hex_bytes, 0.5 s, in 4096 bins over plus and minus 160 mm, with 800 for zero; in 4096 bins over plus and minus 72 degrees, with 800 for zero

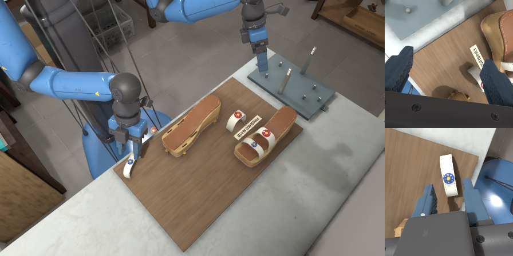R -183 709 349, -10 95 -31, -94 0 33, 39. L 225 618 646, 30 94 -16, 3 -18 -98, 94. Camera 809, 0 85 52, 100 -1 0

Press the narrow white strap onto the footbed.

805804A0B7F38057FC95C800800800800800800000
